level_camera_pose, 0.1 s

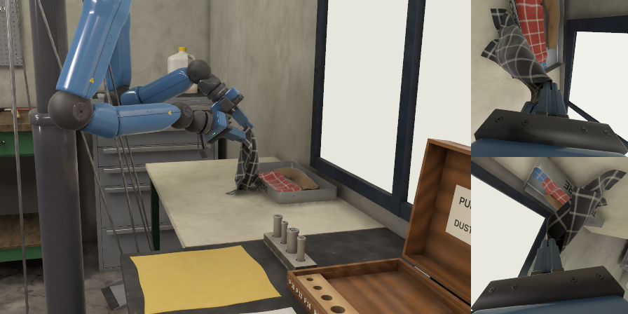R 18 287 1516, 75 36 55, -64 57 51, 2. L 43 264 1563, 68 73 -5, 73 -69 -6, 2. Base. Camera 1289, 0 23 97, 100 -1 0
R504572629575536555436557551002 L511566641568573495573431494002 B500500500

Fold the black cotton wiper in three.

R505571628572538558432558545000 L511566641567574496574433496005
